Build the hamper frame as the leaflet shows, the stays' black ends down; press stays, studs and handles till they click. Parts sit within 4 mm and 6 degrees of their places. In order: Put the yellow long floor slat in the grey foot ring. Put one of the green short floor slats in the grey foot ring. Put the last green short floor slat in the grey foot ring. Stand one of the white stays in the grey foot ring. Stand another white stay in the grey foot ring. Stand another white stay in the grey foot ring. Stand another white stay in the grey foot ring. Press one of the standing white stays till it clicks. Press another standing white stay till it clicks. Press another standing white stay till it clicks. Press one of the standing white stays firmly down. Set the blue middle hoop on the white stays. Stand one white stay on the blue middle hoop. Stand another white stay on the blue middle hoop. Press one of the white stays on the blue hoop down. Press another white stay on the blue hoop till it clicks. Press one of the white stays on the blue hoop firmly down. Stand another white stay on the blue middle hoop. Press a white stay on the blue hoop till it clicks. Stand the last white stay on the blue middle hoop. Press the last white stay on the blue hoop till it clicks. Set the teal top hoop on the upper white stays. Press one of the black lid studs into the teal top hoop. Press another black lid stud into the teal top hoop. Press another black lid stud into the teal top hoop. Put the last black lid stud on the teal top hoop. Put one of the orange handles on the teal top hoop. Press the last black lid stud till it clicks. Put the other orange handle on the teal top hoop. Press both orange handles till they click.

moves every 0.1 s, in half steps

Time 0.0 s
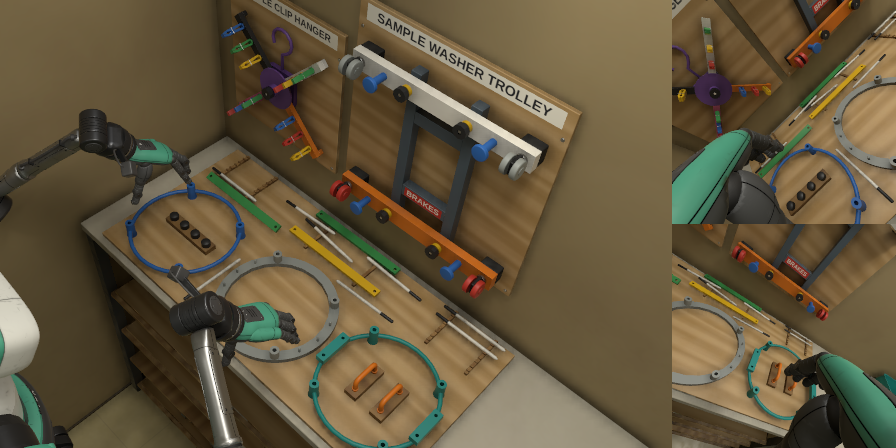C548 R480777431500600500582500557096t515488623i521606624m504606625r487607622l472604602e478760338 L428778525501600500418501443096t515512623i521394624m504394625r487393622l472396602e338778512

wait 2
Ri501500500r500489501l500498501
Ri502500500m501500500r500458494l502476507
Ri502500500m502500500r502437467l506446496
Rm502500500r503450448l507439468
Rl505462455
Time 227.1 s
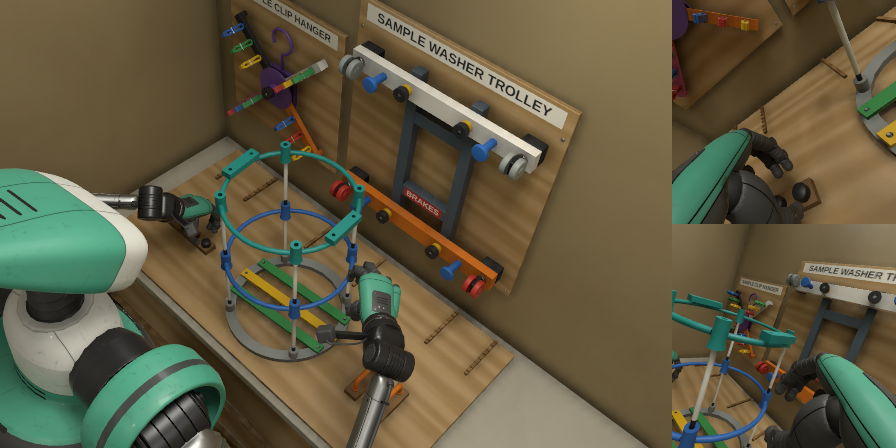C548 R524768453475578557521447582036t515522624i524572625m507572625r490540566l479539559e500781338 L444831539506600505435508425036t515479624i524428625m506428626r490460566l478460559e343765504

hold
hold
L500498500
L501506502500498500500
L501518502
L501528502
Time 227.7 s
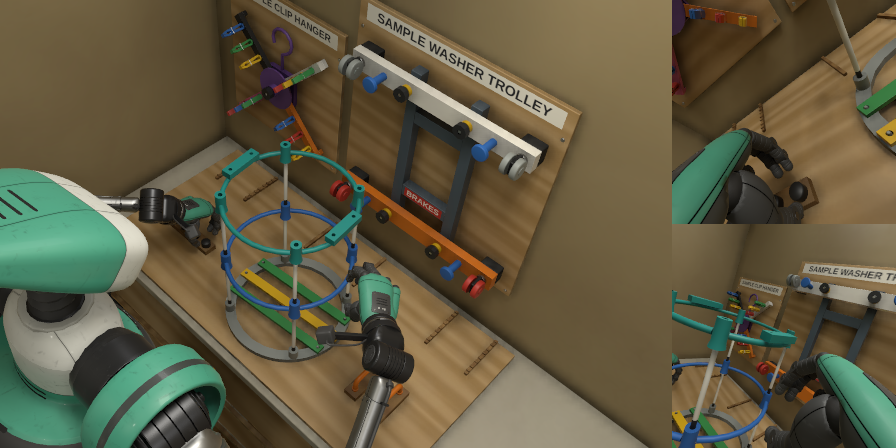C548 R524768453475578557521446582036t515522624i524572625m507572625r490540566l479539559e500782338 L445833539506600506435508424036t515479624i524428625m506428626r490460566l478460559e343767503

L501528502
L500522500
hold
hold
hold
Lt500495500i500505500m500506499
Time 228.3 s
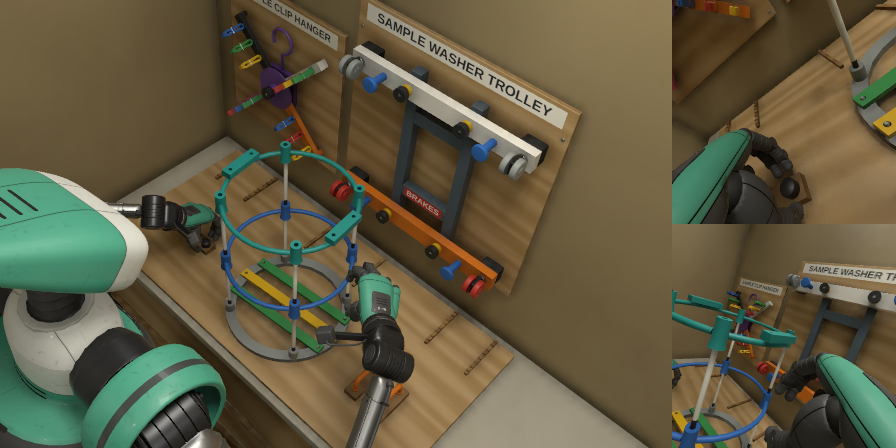C548 R524768453475578557521447582036t515522624i524572625m507572625r490540566l479539559e500781338 L445838539506600506435508424036t515479624i524428625m506428626r490460566l478460559e344769502

Lt500490500i500510500m500512499
Lt500489500i500511500m500512500
Lt500490500i500510500m500504500
Lt499503500i500505500m500499500
Lt500498499i499501500m500503499
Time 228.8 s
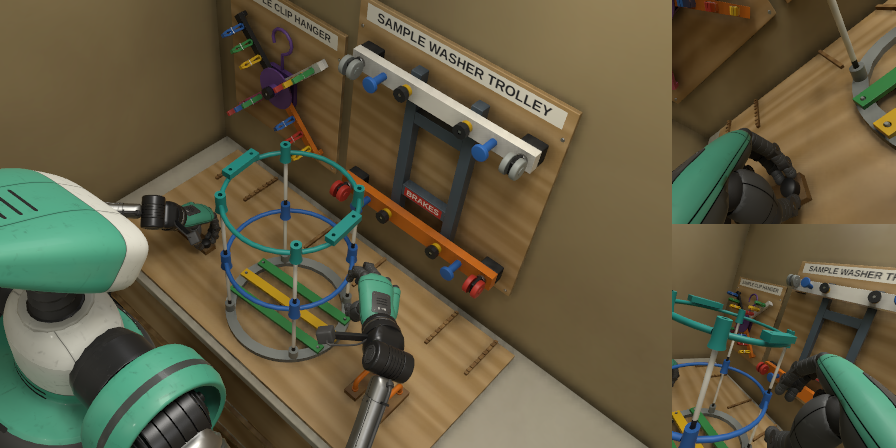C548 R524768453475578557521447582036t515522624i524572625m507572625r490540566l479539559e500781338 L445838539506600506435508424017t515470625i524439626m506437625r490460566l478460559e344769502

Lt501490496i499503498m500508497r500500498l501500498
Lt501488497i499504498m500507498r500500497
Lt501488497i499506498m500507498r500500497l501499497
Lt501487496i499506498m500507497r500500497
Lt501486496i499507498m499508497r500500497l500500498
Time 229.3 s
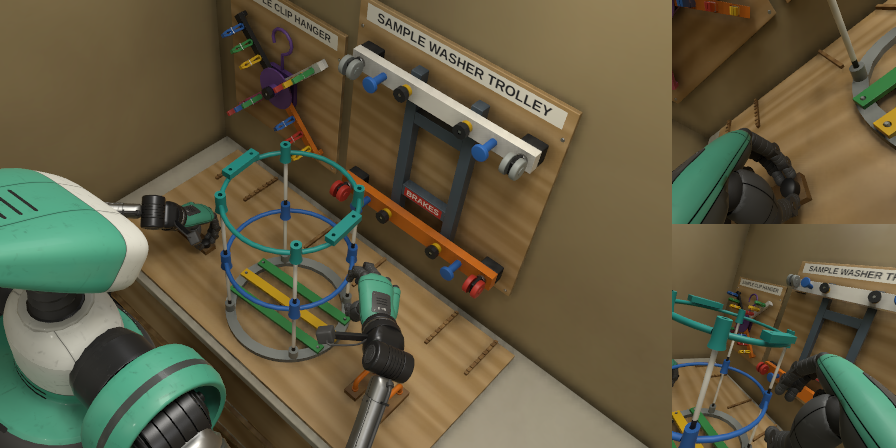C548 R524768453475578557521447582036t515522624i524572625m507572625r490540566l479539559e500782338 L445838539506600506435508424015t516469624i524440625m507439625r490460562l479460556e344769502

Lr500500497l500500498
Lt500485496m499509497r500500497l500500498
L500490500r500499497l500499498e499488506
L500472500t501484495i499507497m500509496l500499498
L502452499r500499498l500499498
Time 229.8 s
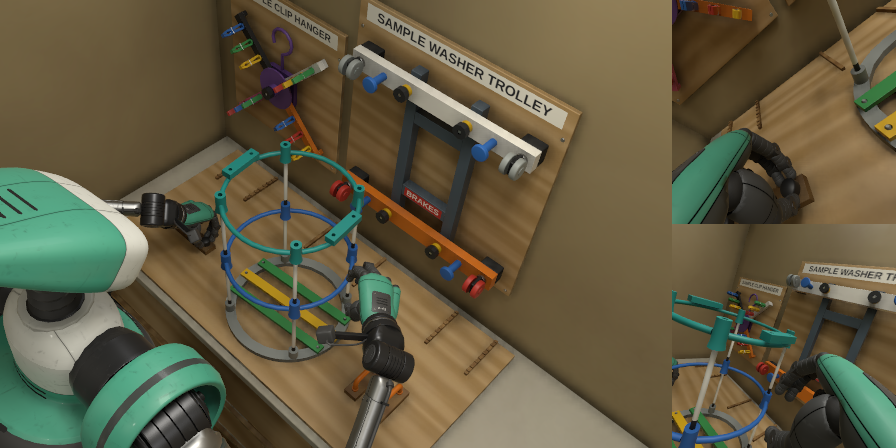C548 R524768453475578557521447582036t515522624i524572625m507572625r490540566l479539559e499781338 L445835540506600506435508424014t515469624i524440625m506440626r490459558l478459553e344767503

L505438496500502500500t501483495l500499498
L512422496500504497500i498507498r500499498
L519402495503508495500t501482494m500510496
L525390496502512493500i498508498r499499499
L528384501502514493500r499499500
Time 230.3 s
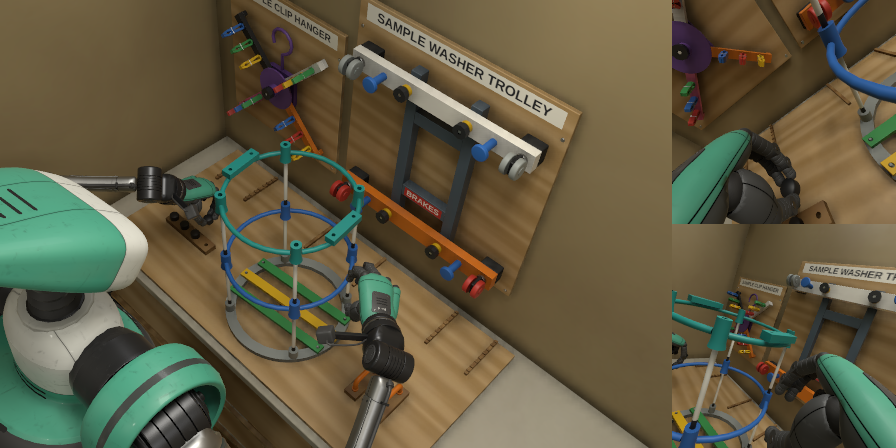C548 R524768453475578557521447582036t515522624i524572625m507572625r490540566l479539559e499781338 L449812539510599507432512428014t515469624i523440625m506440625r490458556l478458551e342759506

L531384507502514496500t501481493i499509497m499511495
L533386510502514496500r500499500
L537390512502516496500
L541390511500516497500
L547392509500516500500
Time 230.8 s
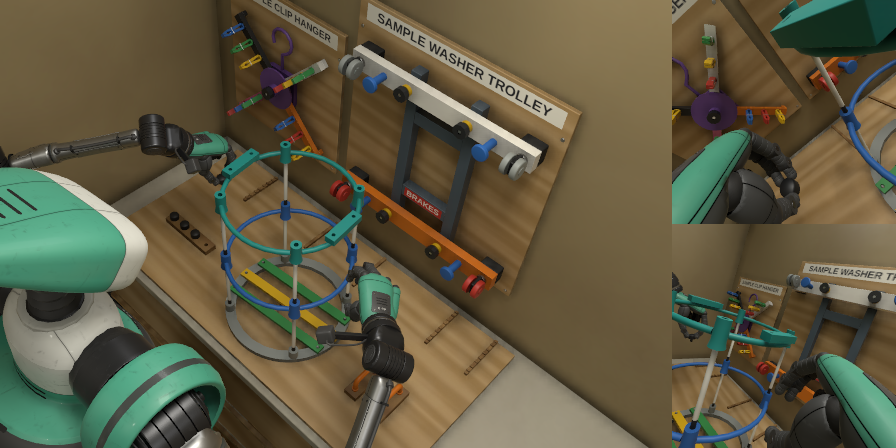C548 R524768453475578557521447582036t515522624i524572625m507572625r490540566l479539559e499781338 L458781541514599507423516438013t516468624i524441625m505440625r490457556l478458551e349755512

L552394505501516502500e576492529
L559398497500516503500e586484529
L563400489500514503500
L568404483500512503500
L571410474499512506500t500482494i498508497
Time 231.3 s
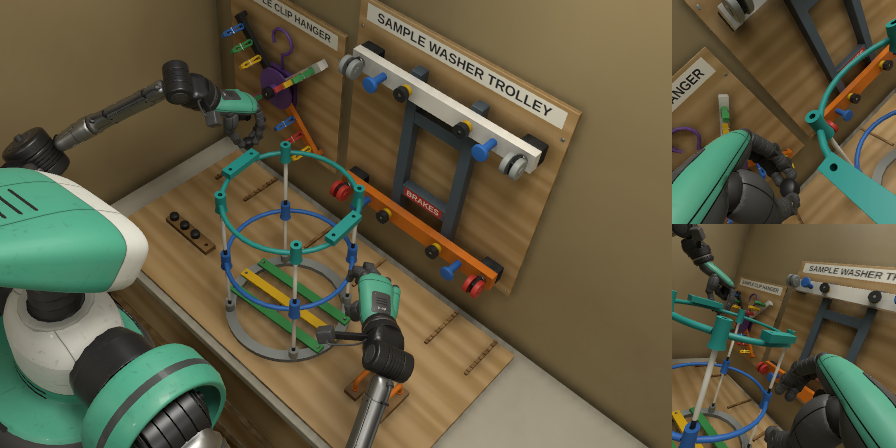C548 R524768453475578557521447582036t515522624i524572625m507572625r490540566l479539559e500781338 L475753540512599505415513450013t516468624i524441625m505440625r490457556l478458551e374751518

L574416468499512506500
L576424461499510506500
L566448464499506506500
L543488474500504503500
R500498500 L520510487
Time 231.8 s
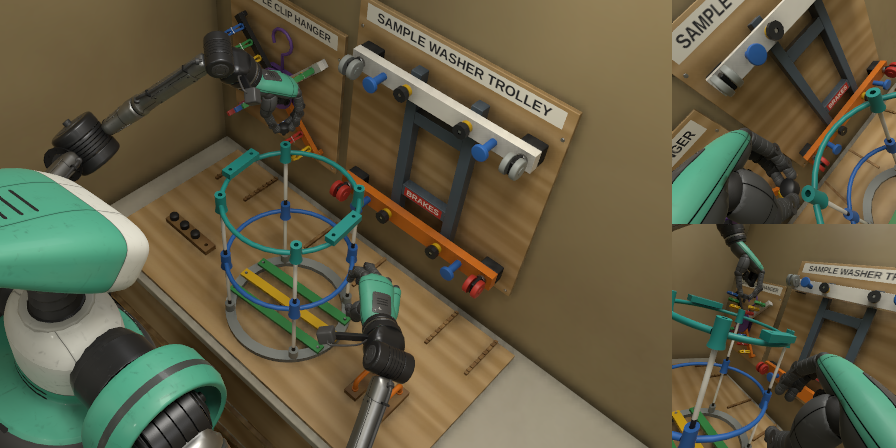C548 R524768452475578557521447582036t515522624i524572625m507572625r490540566l479539559e500781338 L492738531507600504410508457013t515468624i524441625m505440625r490457556l478458551e397741517

hold
Lt499481494m501512494
L498500501
hold
L500506500
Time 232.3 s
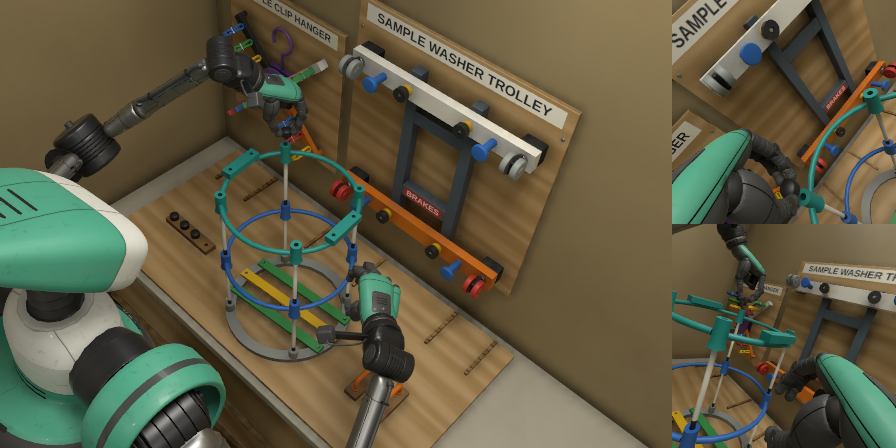C548 R524768453475578557521447582036t515522624i524572625m507572625r490540566l479539559e500781338 L493739530507600504410508457014t514469624i524442625m507440625r490457556l478458551e398742517

R500500500 L497514500498500501500
L497520500t502480493i498506498
L498520501498500501500
L498516501
L500514500
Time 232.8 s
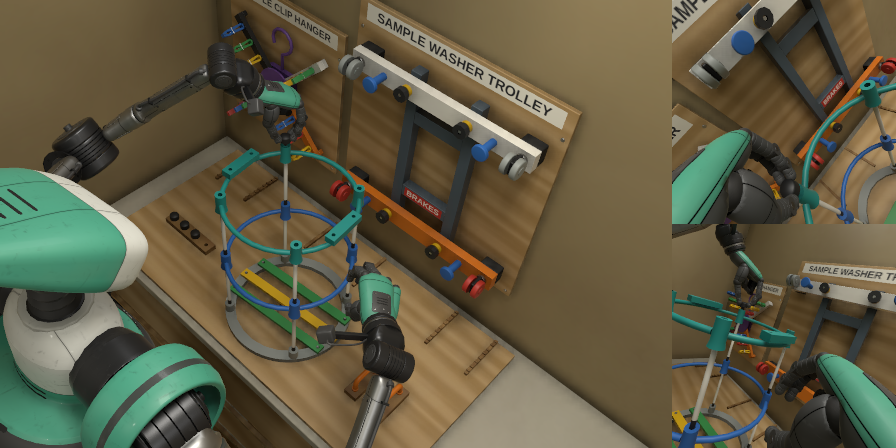C548 R524768453475578557521447582036t515522624i524572625m507572625r490540566l479539559e500781338 L493744530506600503410507457014t514469624i523441625m507440625r490457556l478458551e396744517

L500512497
hold
hold
hold
Lt501490497i500503499m499506497
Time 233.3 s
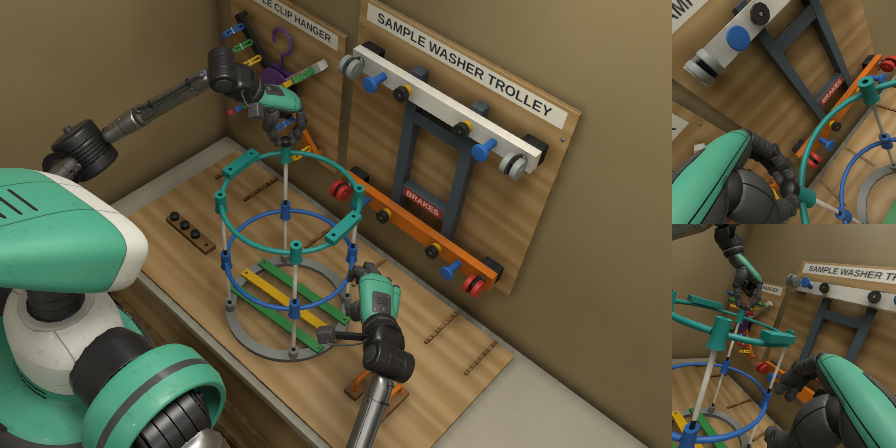C548 R524768453475578557521447582036t515522624i524572625m507572625r490540566l479539559e500781338 L493745530506600503410507457014t514469624i523441625m507439625r490457556l478458551e396745517

Lt499500500i500501500m500501500
Lt500501500i500499500m500499500
Lt500501500i499498500m500498500
Lt500501500i500497500m500498500
Lt500502500i500497500m500498500
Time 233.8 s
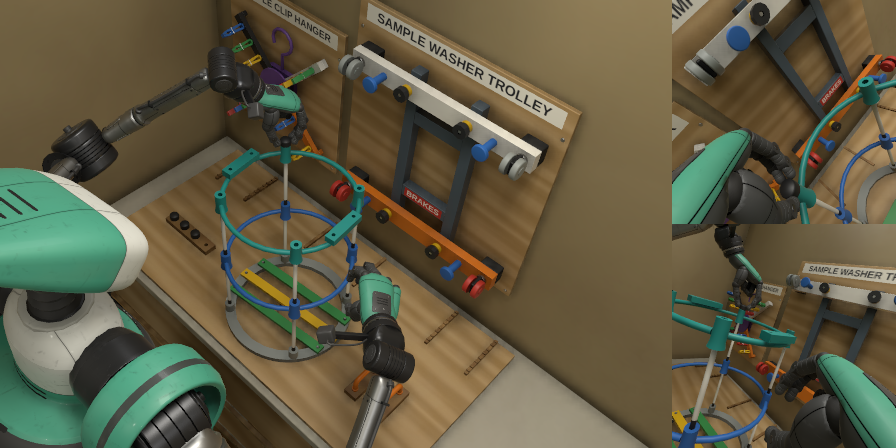C548 R524768453475578557521447582036t515522624i524572625m507572625r490540566l479539559e500781338 L493745530506600503410507457019t514472624i523438625m507437626r490457556l478458551e396745517

Lt501506500i500493500m500493500r500502503l500501503
Lt501504500m500494500r500503504
Li500495500r500502506l501502506
Ll500501503
Ll500500503
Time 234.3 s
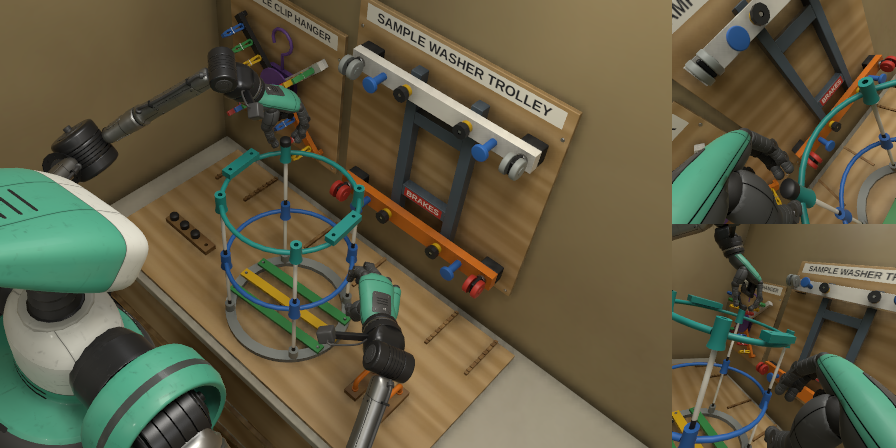C548 R524768453475578557521447582036t515522624i524572625m507572625r490540566l479539559e500781338 L493745530506600503410507457030t515476624i524431625m507431626r490460563l478460556e396745517

Lr500500502l500500502
L494492499r500500502
L489478496r500500502
L481480492r500500502l501500501
L475496487
L477510490l500501501
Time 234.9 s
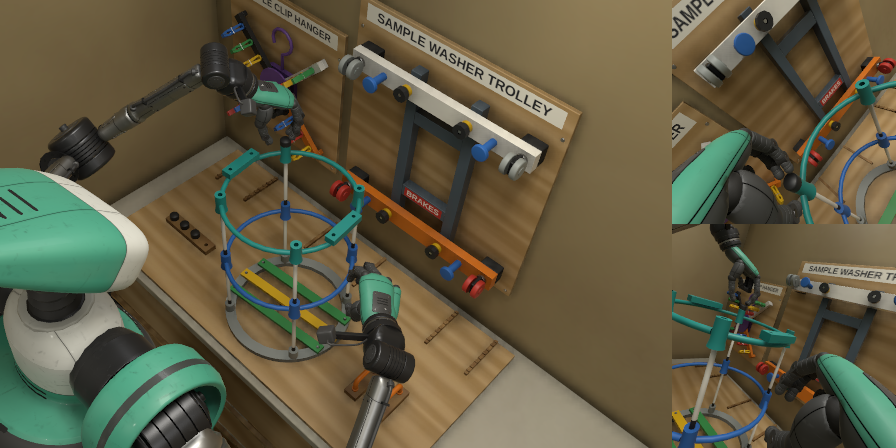C548 R524768453475578557521447582036t515522624i524572625m507572625r490540566l479539559e500781338 L489743528507600503410507456031t515476624i524431625m507430626r490460565l479460559e393745518

L488518494l500501501
L496526498m499503499
L497536500m499505499
L498538501m499506500
L498536501i500500501
